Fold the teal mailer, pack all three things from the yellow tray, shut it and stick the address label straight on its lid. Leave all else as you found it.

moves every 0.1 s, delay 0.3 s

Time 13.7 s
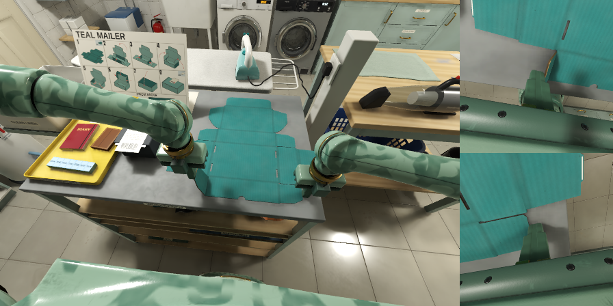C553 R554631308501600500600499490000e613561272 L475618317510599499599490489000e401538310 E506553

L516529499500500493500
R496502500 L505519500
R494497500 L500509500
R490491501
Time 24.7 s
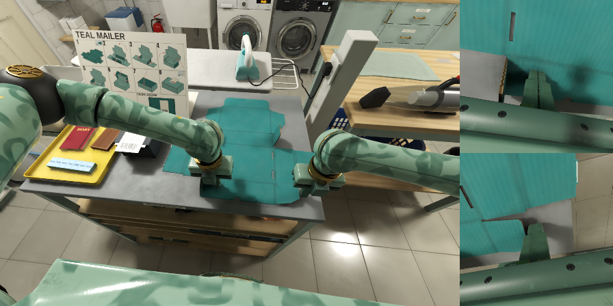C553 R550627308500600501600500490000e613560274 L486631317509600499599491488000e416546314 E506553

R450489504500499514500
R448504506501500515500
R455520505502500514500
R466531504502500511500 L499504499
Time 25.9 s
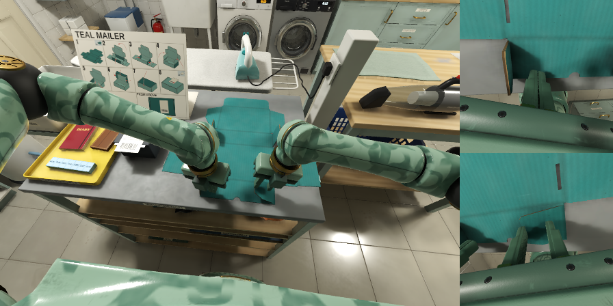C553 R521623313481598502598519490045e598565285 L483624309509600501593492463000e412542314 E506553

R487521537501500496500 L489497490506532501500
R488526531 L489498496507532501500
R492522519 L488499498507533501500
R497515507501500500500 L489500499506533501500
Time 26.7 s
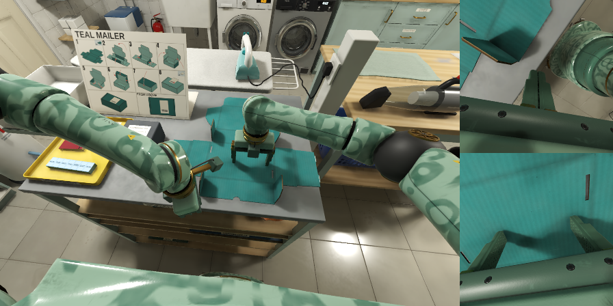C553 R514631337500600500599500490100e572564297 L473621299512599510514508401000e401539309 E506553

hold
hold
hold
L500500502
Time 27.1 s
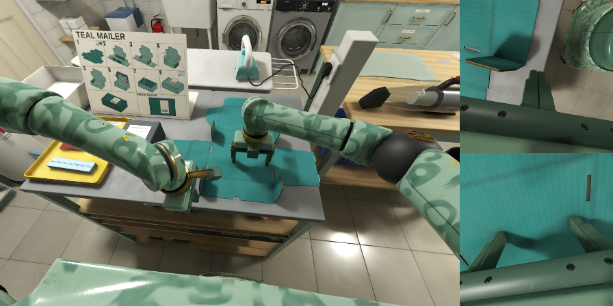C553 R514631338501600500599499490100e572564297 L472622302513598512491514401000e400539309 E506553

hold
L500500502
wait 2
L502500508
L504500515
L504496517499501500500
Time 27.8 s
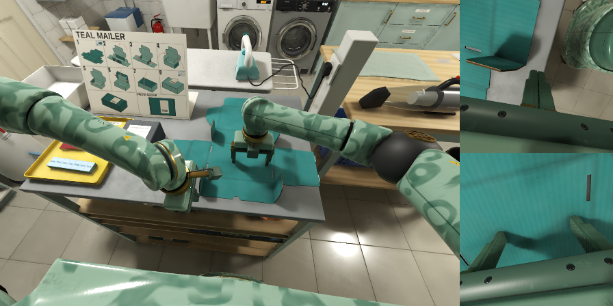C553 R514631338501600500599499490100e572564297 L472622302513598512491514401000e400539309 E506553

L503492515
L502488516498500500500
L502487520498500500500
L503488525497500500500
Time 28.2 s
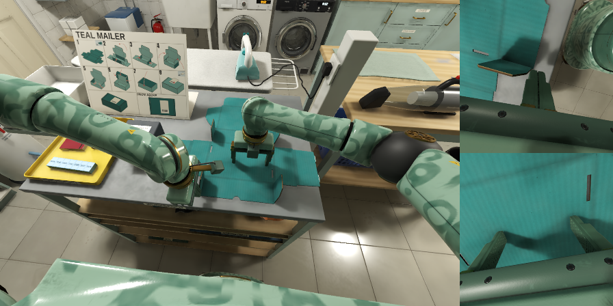C553 R514631338501600500599499490100e572564297 L474621307513599511490513401000e400537309 E506553

L503490528495500501500
L503492530493501501500
R500501501500500500500 L499504492502500499500
hold
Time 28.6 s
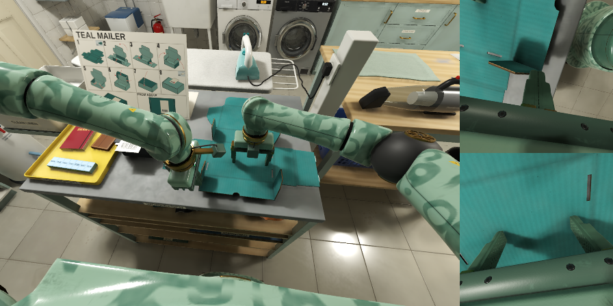C553 R514631338501600500599499489100e572564297 L474615315513599507490508401000e401533310 E506553

hold
hold
hold
hold
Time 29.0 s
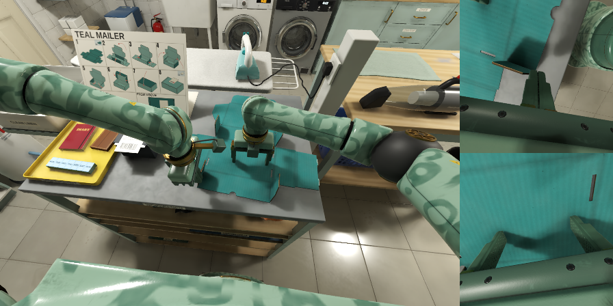C553 R514631338501600500599499489100e572564297 L474616314513599507490508401000e400533309 E506553

hold
hold
R494498505499506500500 L495506492504503500500
R489497510499510500500 L490512485508507499500
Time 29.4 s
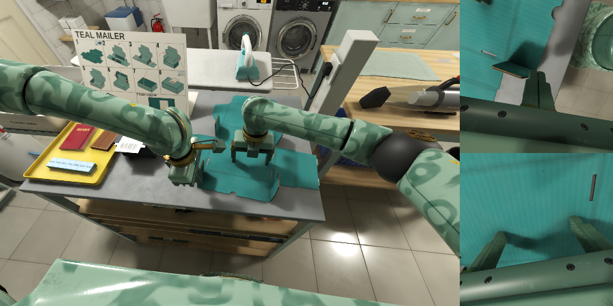C553 R514631338501600500599499489100e572564297 L474616314513599507490508401000e400533309 E506553

R490501508500508500500 L490516487508506499500
R496507503 L494518494506504499500
R501510500 L499520501504502499500
R502513500 L501519505
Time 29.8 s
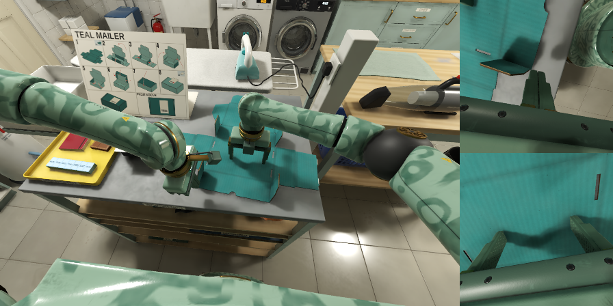C553 R511631341501600499598499480100e567564298 L471620310515598514484517403000e397537307 E506553

R501514500 L501508507
L502495508
L502488509499500500500
L501487509497500501500
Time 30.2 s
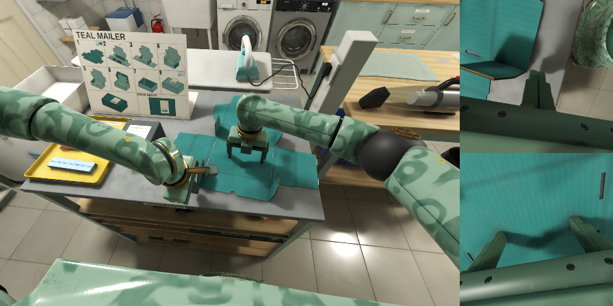C553 R511631342501600500598499479099e566564299 L471627311516597518482520404000e397543308 E506553

L501486510496500501500
L502486511495501501500
L503486515495501501500
L503486519495501501500
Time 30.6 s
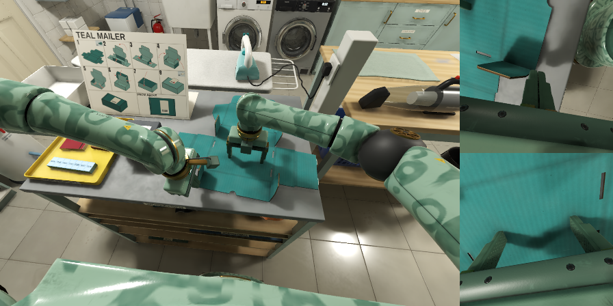C553 R511631342501600500598499479099e566564299 L472622314515598515482518403000e397539308 E506553

L504488522494501502500
L505489525494501502500
L506493528494500501500
L506497530495500501500
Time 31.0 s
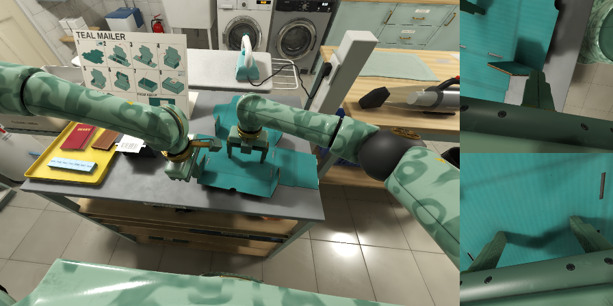C553 R511631342501600500598499479099e566564299 L473615320513599506480508402000e399533309 E506553

L506502530496500501500
L505506529
L504510527
L503512523
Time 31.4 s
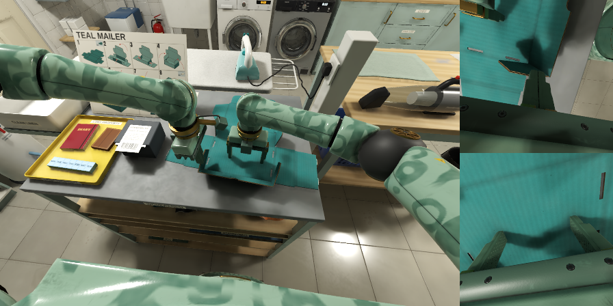C553 R511631342501600500598499479099e566564299 L475613329512599498479501402000e403531311 E506553

L502510514
hold
hold
hold
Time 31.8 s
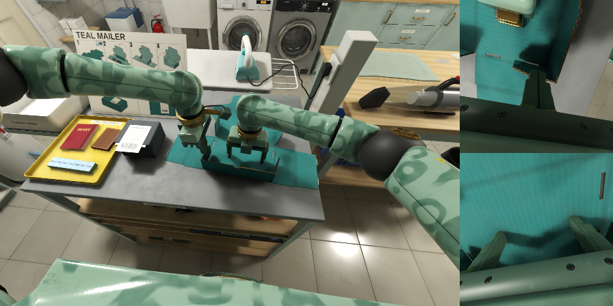C553 R511631342501600500598499479099e566564299 L477615339512599497480500402000e409535313 E506553

R502502499
R501489498
R500472494
R498459488
R496459481
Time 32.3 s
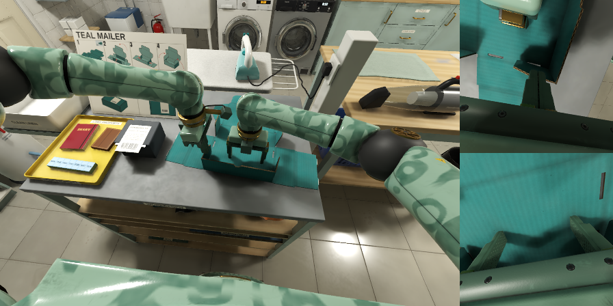C553 R511631342501600500598499479100e567564298 L477615339512599498480500402000e409534313 E506553

R493465474499499500500
R490482465
R488496460
R492507473499500499500
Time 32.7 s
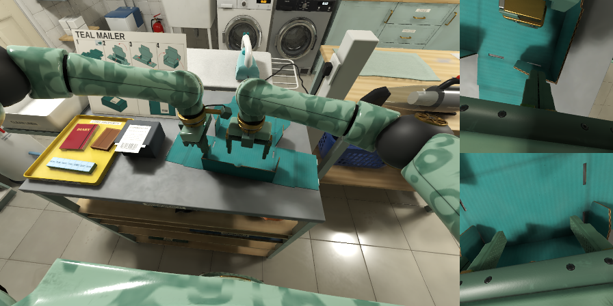C553 R510615336501600501598499479100e573554300 L477615339512599497480500402000e409534313 E506553

R497511489
R500514498
R501513500 L499502501500501500509
R501514500 L500490505
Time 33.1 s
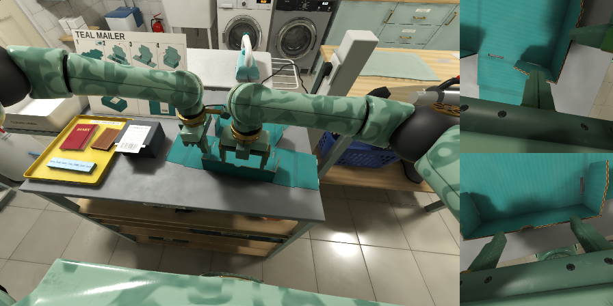C553 R506614323501600500598499480100e573554300 L477615339512599498480500402000e409534313 E506553

L501479511500500500532
L505481529502499500500
L508491544502499500533
L510499552502500500500
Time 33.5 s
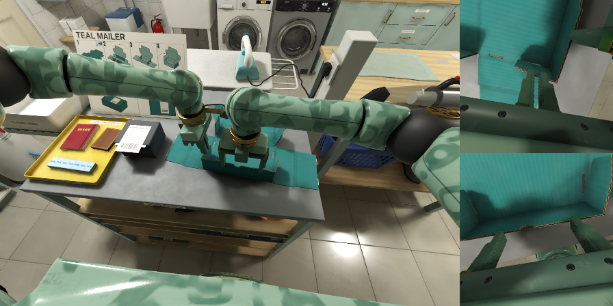C553 R505615324501600501598499480099e573554300 L477612340512599498479500402023e409532313 E506553

L510502556503500500510
L510506556e541514507
R501514500 L511509554502500499500e549517506
L508508536
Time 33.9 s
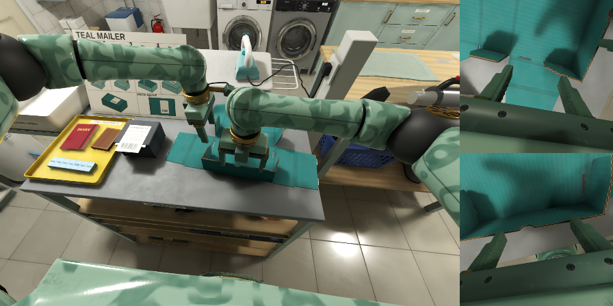C553 R505615324501600500598499480099e573554300 L480608358512599500479503402080e420535316 E506553

L502505515
L499502504502499500500
hold
hold
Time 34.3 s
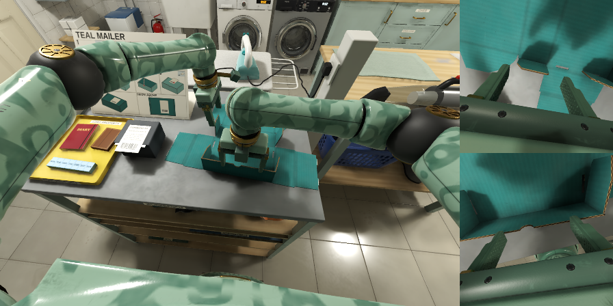C553 R505614324501600500598499480099e573554300 L484611375513599501479504402080e434540318 E506553

L500501502
hold
hold
L499502502
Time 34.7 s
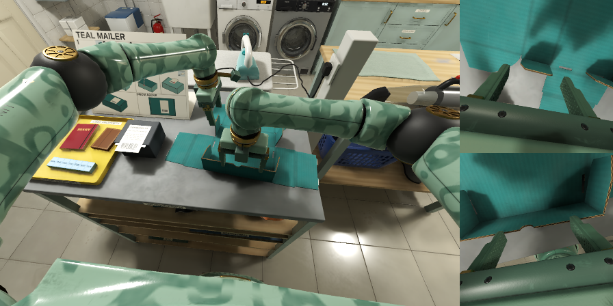C553 R505614324501600501598499480099e573554300 L484611375513599503480505402080e434540318 E506553

hold
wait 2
L500515501
L500530500
L501538500
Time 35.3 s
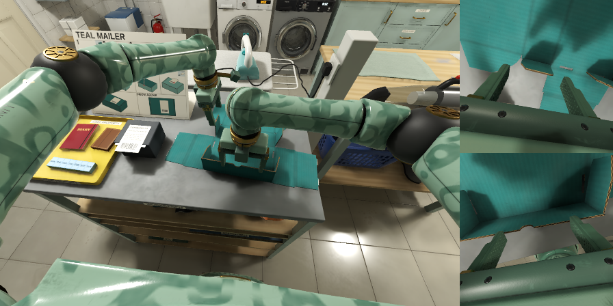C553 R505614324501600501598499480099e573554300 L483612375513599503480505402080e434540318 E506553

L501533500
L500517497
L499500494
L498489493501500500500
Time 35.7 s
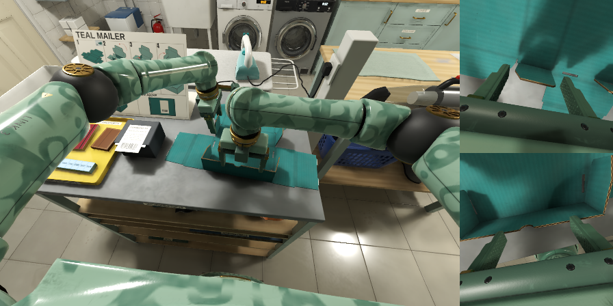C553 R505614324501600500598499480099e573554300 L484625374513599503480505402080e437548317 E506553

L497488492501500500500
L497488490501500500500
L497488487501500499500e481484500
L496489483
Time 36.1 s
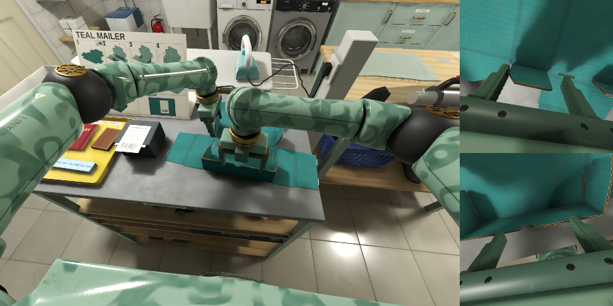C553 R505614324501600500598499480099e573554300 L483622372513599505480507402081e431545317 E506553

L495490478499500500497
L494492474497501501500
L493494472494501502494
L493499471492501502500
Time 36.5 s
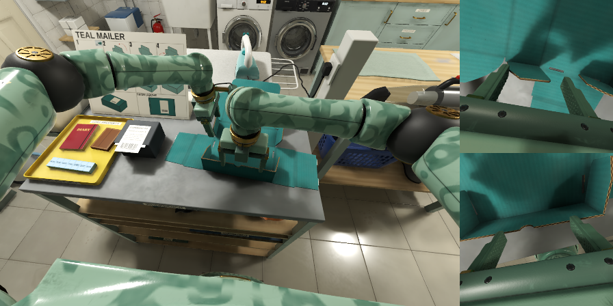C553 R505614324501600501598499480099e573554300 L482616366514599508481511402079e422539317 E506553

L493503472491501502500
L494507475
L495510480496500501500
L498512487
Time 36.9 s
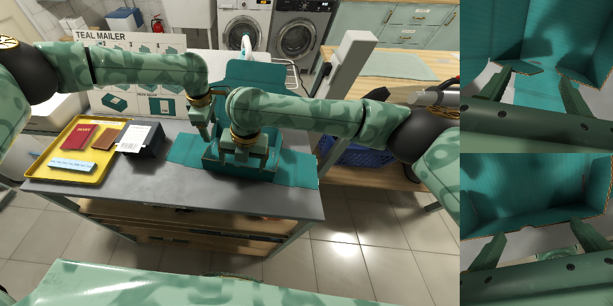C553 R505614324501600501598499480099e573554300 L480613355512599501479504402073e416535316 E506553

L500513494
L501511499
hold
hold
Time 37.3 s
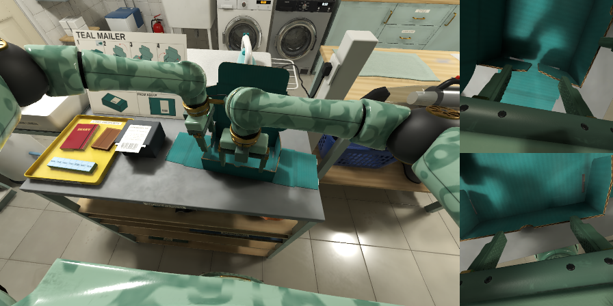C553 R506615324501600501598499480099e573554301 L479615349512599500479502402073e414536315 E506553

hold
R506500501499500500497
R514488502499500500477
R535483504
R555486505499500500482e548493484
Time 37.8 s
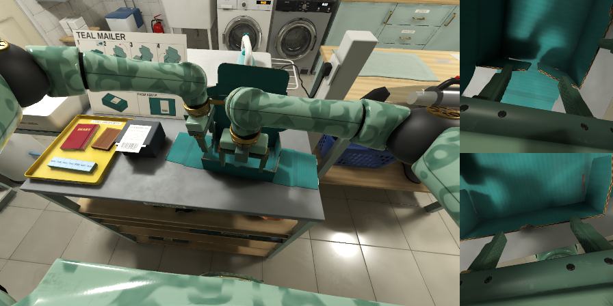C553 R505615324501600501598499480099e573554301 L479615349512599500479502402072e414536315 E506553

R566493506499500500500e553498477 L499510500498500501500
R567497506500500500484e551499473
R567501506e548501470
R566507506500500500489
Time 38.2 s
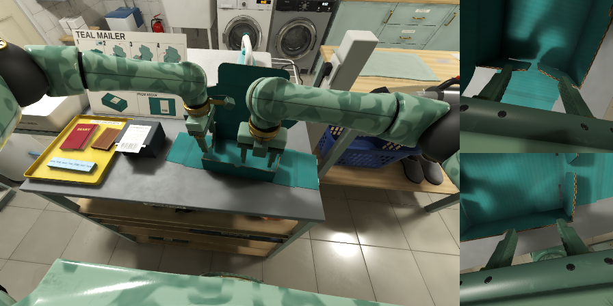C553 R523609324501600500598499480058e591550294 L479615348512599499479502402073e414536315 E506553

R565513506
R565518506499501500488
R565520506 L499510501
R560520505500500500500
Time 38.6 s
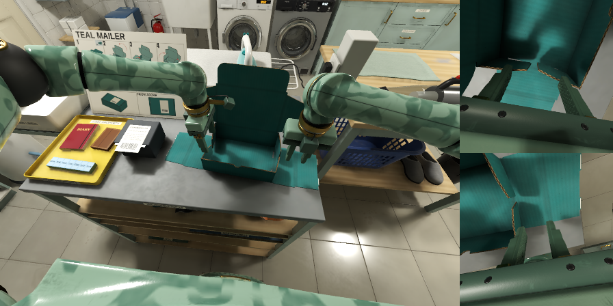C553 R550610326500600500598500480031e610552281 L479615348512599499479501402073e413536315 E506553

R538513504
hold
hold
hold
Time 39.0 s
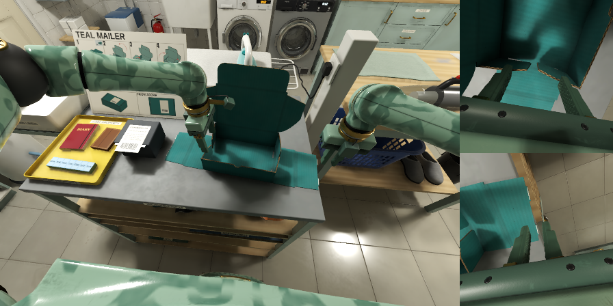C553 R576618328499600500598501479019e618554270 L479615348512599499479501402073e413536315 E506553

R500501501
hold
R498513502
R495535504
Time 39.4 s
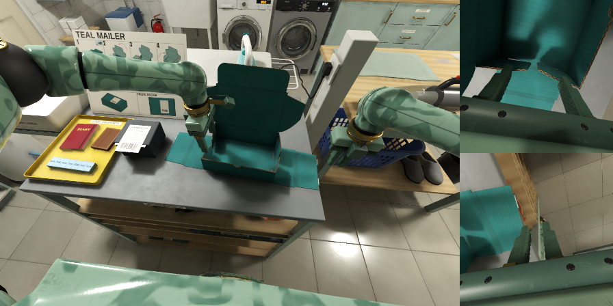C553 R577618328500600500598500479019e619554269 L479615348512599499479501402073e414536315 E506553

R495542504
R498530503
R498513502
R496504502
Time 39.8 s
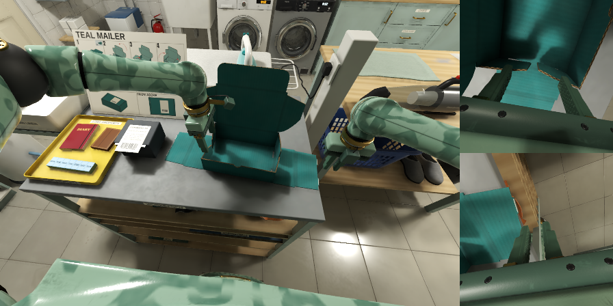C553 R576629328500600499598500479019e616559271 L479615348512599499479501402072e414536315 E506553

R494501502
R493500503
R495497503
R495490502501500503500
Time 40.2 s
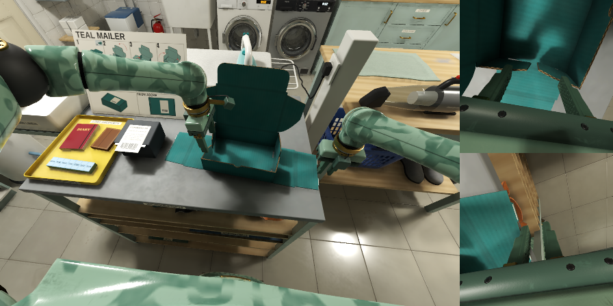C553 R575632329500600500598500479019e615561271 L479615348512599499479501402072e414536315 E506553

R493482503501500506500
R490478503502500508500
R485479504502500508505
R479481505501500507500
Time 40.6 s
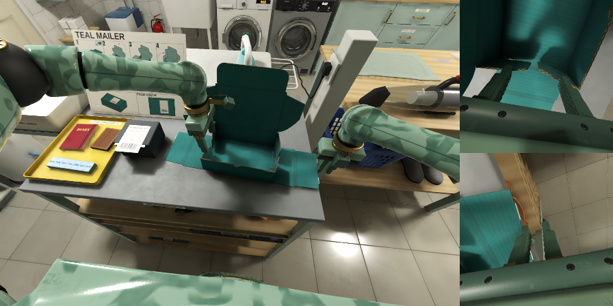C553 R573628329497600500598503479019e615560271 L479615348512599499479501402073e413536315 E506553

R475491506500499504507
R472506506499499499500
R475519505499500497500
R478523503499499497500 L501508500499500500497
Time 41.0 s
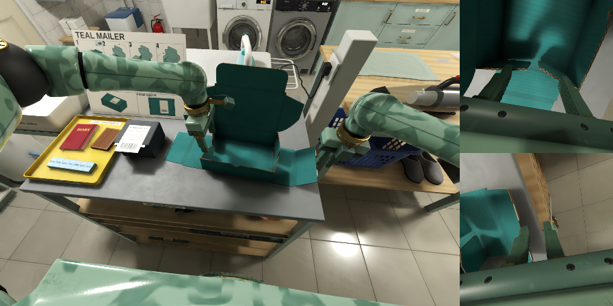C553 R567621331489599503597511479028e615557272 L479615348512599499479501402073e413536315 E506553

R480524501498499498500 L504508500500499499497
R485519503 L501506501
R493509501
hold
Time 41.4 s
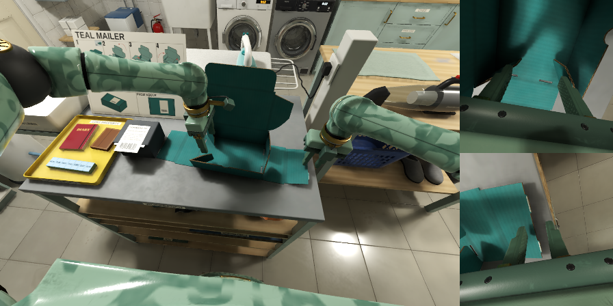C553 R560628332495600501598505479030e609561277 L479616348511599497479500402070e414536314 E506553

hold
hold
R500491500 L499495500
R502481500500500500497 L499487500
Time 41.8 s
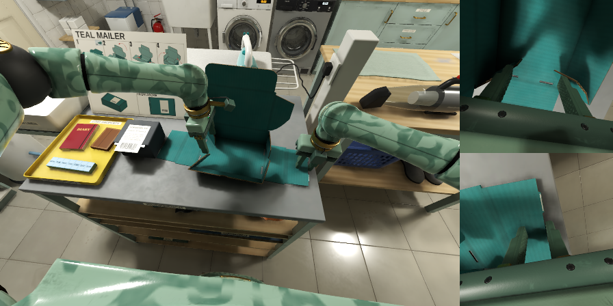C553 R558630332495600501598505479030e607563278 L479616348512599498479501402071e414536315 E506553

R511478499500500499500 L501481500499500502500e503485500
R523482496499500498493 L503482499500500503500e507484501
R538488494499500497500 L509489500501500505500
R544495493499500496500 L513501500501500507500
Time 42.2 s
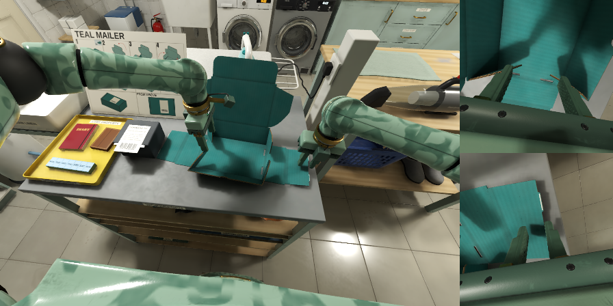C553 R560625332495600501598505479027e610559277 L479612348511599498479500402071e414533314 E506553

R529500495 L512520500501500505500
L507536500
R500500499 L501545500
L499545500
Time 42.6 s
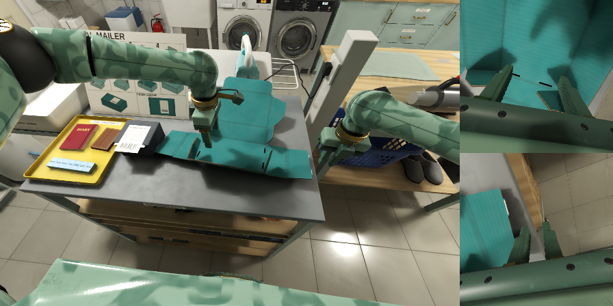C553 R574622330499600500598501479020e615556272 L483611348504600499479500402071e420530316 E506553

L500532499
L500517499
L500509500
L500508500
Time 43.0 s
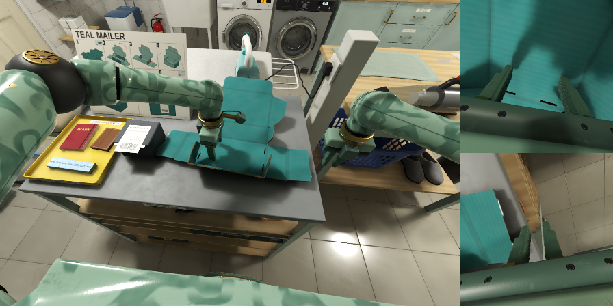C553 R575622329500600500598500479020e616556271 L484630348503600499479499402071e425543316 E506553

L502507499
L505507499
L508507498
L510507497
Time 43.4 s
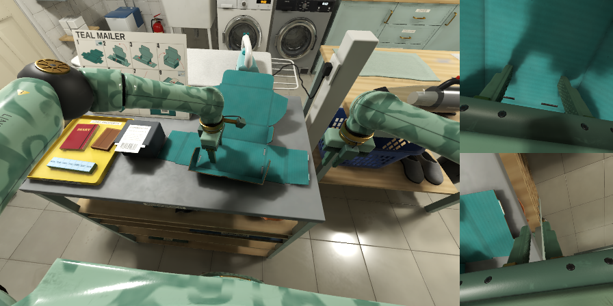C553 R575622330500600500598500479020e616556272 L484631348503600499479499402071e426545317 E506553

L511507497
L510508497
L507510498e507503501
L505513498e504505500
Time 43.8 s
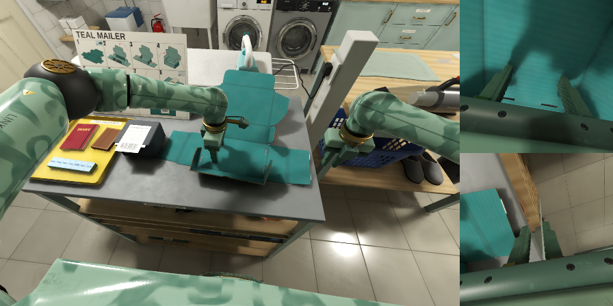C553 R575622330500600500598500479020e616556271 L487631348502600499479499402071e429545317 E506553

L504513499
hold
hold
hold
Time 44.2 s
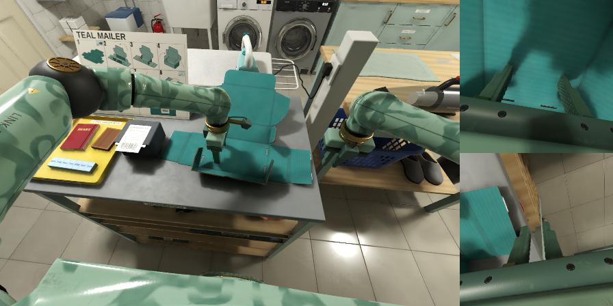C553 R575622330500600500598500479020e617556272 L488631348501600499479499402071e430544317 E506553

R501501502
R502501503
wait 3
R493515506500499500500
R486526510
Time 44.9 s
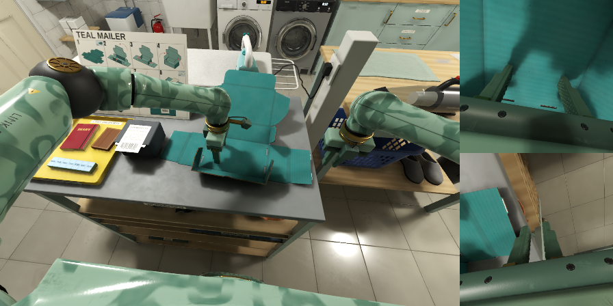C553 R575622330500600500598500479020e616556272 L488631348501600499479499402071e430544317 E506553

R484522510
R487509506500500501500
R490498504501500503500
R493491503501500505500
